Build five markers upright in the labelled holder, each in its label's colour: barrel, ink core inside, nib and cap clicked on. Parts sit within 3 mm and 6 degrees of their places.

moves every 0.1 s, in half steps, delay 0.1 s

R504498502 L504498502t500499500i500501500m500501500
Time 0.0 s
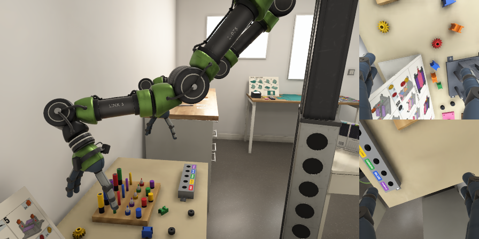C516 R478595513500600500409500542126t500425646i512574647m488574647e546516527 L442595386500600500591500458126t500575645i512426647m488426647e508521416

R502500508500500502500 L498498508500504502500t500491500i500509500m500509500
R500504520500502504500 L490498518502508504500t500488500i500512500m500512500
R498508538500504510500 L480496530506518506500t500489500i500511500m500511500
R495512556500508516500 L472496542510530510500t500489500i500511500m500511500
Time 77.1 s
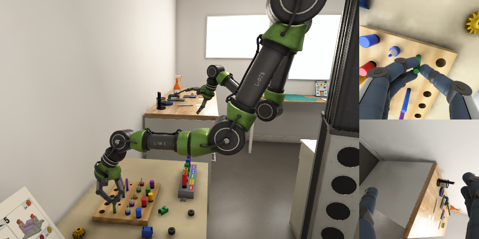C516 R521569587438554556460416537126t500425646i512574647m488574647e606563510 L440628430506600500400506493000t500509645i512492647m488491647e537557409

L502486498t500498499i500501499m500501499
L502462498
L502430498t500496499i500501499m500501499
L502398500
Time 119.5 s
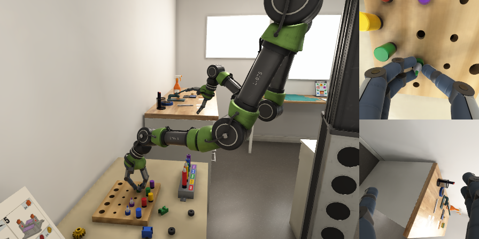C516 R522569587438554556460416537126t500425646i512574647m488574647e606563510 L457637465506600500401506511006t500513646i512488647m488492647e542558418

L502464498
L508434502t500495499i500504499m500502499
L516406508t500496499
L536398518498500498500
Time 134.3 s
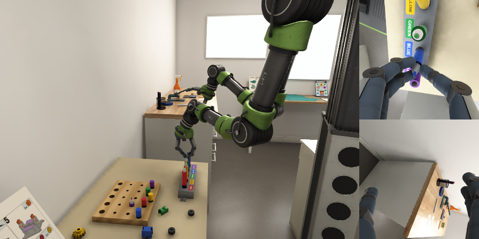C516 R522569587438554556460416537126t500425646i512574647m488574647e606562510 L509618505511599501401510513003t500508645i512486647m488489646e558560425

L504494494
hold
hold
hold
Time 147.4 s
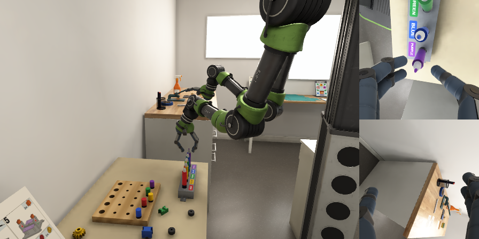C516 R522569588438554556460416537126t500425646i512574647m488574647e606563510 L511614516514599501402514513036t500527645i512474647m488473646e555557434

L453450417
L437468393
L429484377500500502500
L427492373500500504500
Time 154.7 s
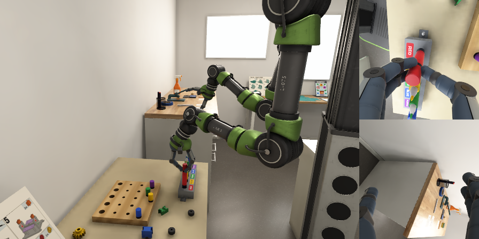C516 R522569587438554556460416537126t500425646i512574647m488574647e606563510 L505617469511599499401511513005t500509641i512489645m488484646e570564400

L502500496
hold
hold
L504500498t500480489i500518491m500522490
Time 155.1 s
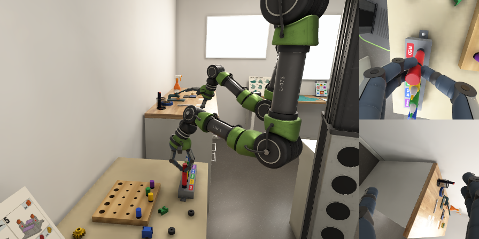C516 R522569587438554556460416537126t500425646i512574647m488574647e606563510 L505617468511599499401511513006t500509641i512489645m488484647e571564400

Lt500493497i500506498m500508498
L502500498t500501500i500499500m500499500
L502496498t500502500i500498500m500498500
L502476498t500503500i500497500m500497500
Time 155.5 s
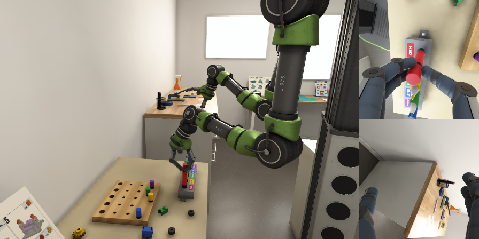C516 R521569587438554556460416537126t500425646i512574647m488574647e606563510 L505617468511599499401511513010t500512642i512487645m488482647e571564400

L502448498t500503500i500497500m500496500
L502412498t500513502i500488500m500491499
L496394494t500513503i500488501
L466412478500500502500i500491501m500495500
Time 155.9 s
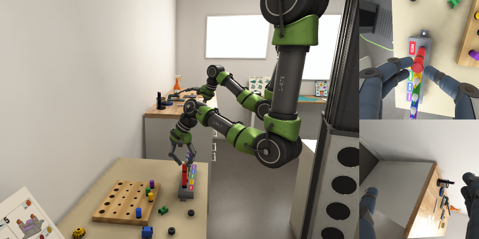C516 R522569587438554556460416537126t500425646i512574647m488574647e606563510 L505605468511599499401511513028t500522644i512478646m488475646e570564400

L432446457
L405478441500500502500t500502501
L391496433500500504500t500502501
L389514431
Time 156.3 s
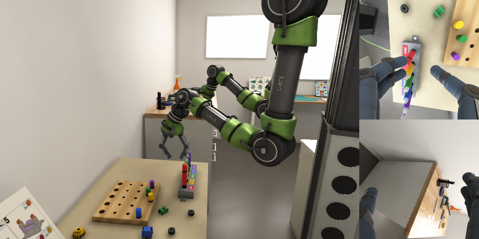C516 R522569587438554556460416537126t500425646i512574647m488574647e606563510 L492599461510600499401510513036t500527645i512474646m488473647e567564404

L395536433500498504500i500499500
L411564443500498504500
L428590455500498506500
L452610467
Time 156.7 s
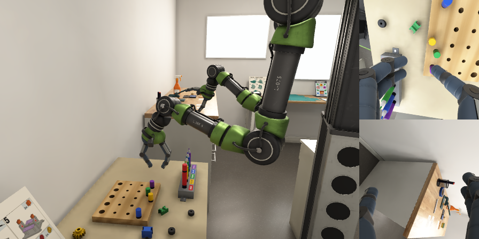C516 R521569587438554556460416537126t500425646i512574647m488574647e606563510 L477606452509600499401509512037t500528646i512474646m488473647e563563405

L470616480
L486604488500500504500
L494582494
L500552498
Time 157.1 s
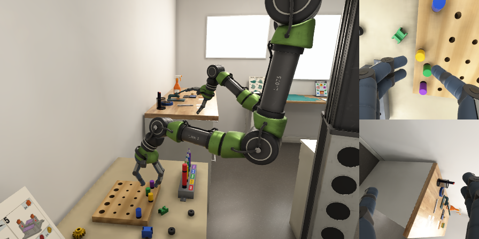C516 R521569587438554556460416537126t500425646i512574647m488574647e606563510 L472623449507600499401507512037t500528646i512473646m488473647e561563405

L502526498
hold
hold
hold
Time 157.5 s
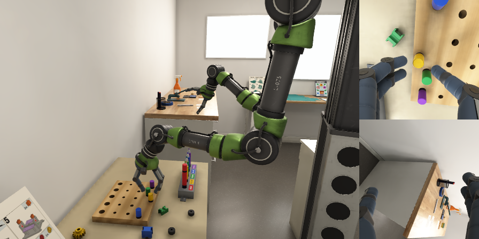C516 R522569587438554556460416537126t500425646i512574647m488574647e606563510 L472628448506600499401506512037t500528646i512473646m488473647e561563405

hold
L500522500t500491500i500508500m500509500
L500542498502498500500t500487500i500512500m500513500
L502552498t500487500i500512500m500513500
L502546498t500494499i500507500m500506499
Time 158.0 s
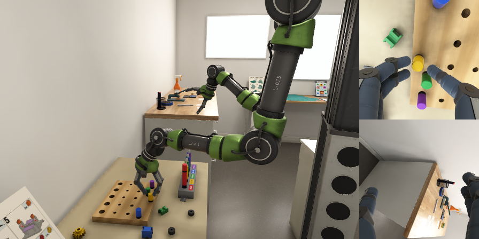C516 R522569587438554556460416537126t500425646i512574647m488574647e606563510 L472632448506600499401506511020t500519646i512481647m488481647e561563406

L502530500t500496500i500505500m500505500
Lt500494498i500503499m500504499
Lt500484493i500510495m500512495
L502502498t500476487i500518492m500519491
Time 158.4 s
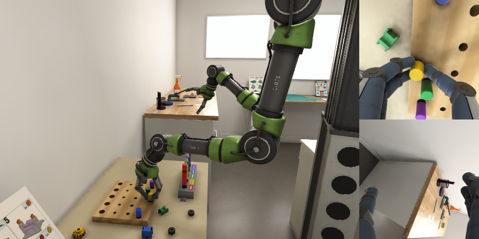C516 R522569587438554556460416537126t500425646i512574647m488574647e606563510 L472637448506600500401506511010t500513645i512486646m488486647e560563406

Lt500475486i500520491m500521490
hold
hold
L502474500t500480490i500519492m500518492
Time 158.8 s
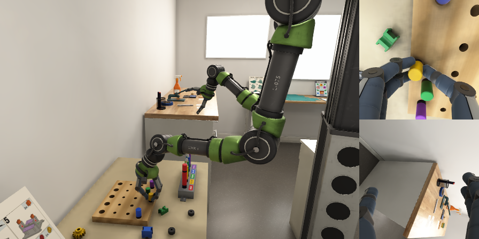C516 R521569587438554556460416537126t500425646i512574647m488574647e606563510 L472637448506600500401506511007t500511644i512486646m488487646e560563406

L504446500t500485493i500515494m500514494
L508410506
L518388512
L534380528
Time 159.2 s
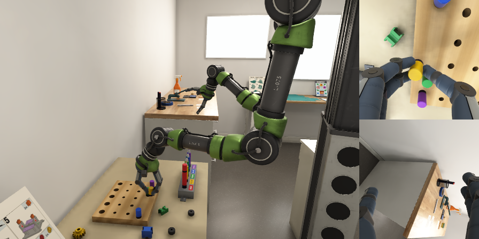C516 R521569587438554556460416537126t500425646i512574647m488574647e606563510 L473626449506600500401506511008t500512644i512486646m488487646e562563405

L550386543500502498500t500482491i500517493m500516493
L569408561t500479490i500519492m500518493
L585432575500502496500t500477488i500521490m500520491
L595460585
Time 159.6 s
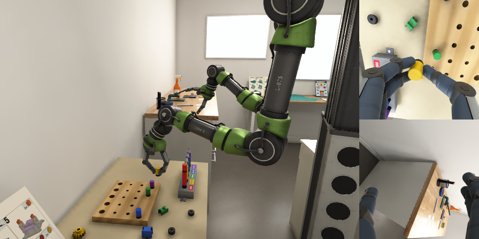C516 R522569587438554556460416537126t500425646i512574647m488574647e606563510 L482610458506600500401506512008t500512644i512486646m488488646e565563404

L601478589500502496500
L601492589
L597496585
L583498573
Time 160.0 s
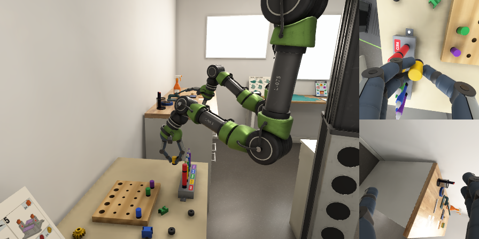C516 R522569587438554556460416537126t500425646i512574647m488574647e606563510 L499607473508600499401508512007t500512644i512486646m488488646e566563405

L565498557
L542500534t500480490i500519492m500518492
L522500516t500485494i500515494m500513495
hold
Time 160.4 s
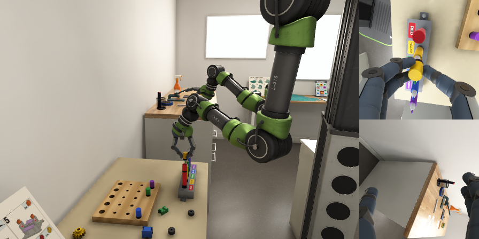C516 R522569587438554556460416537126t500425646i512574647m488574647e606563510 L507607480508600499401508513008t500512644i512486646m488488646e566563406

Lm500513494
L500498498500502498500t500484493
hold
hold
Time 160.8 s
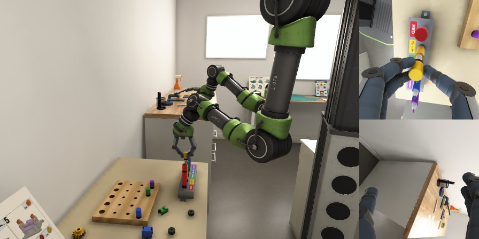C516 R522569587438554556460416537126t500425646i512574647m488574647e606563510 L507607481509600500401509513008t500512645i512486646m488488646e566563407

L502500498
hold
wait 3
L502508498498500502500t500480490i500519492m500517493
L504518498498500504500t500478489i500519491m500518492
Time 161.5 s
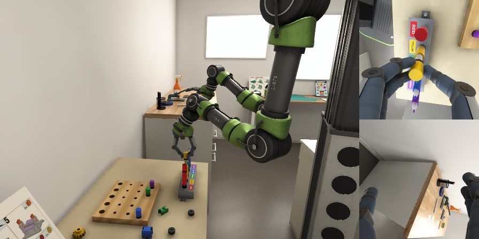C516 R522569587438554556460416537126t500425646i512574647m488574647e606563510 L507607481509600499401509513008t500512645i512486646m488488646e566563407

L504530498i500520491
L502538498
L502546498500500502500
L500548498
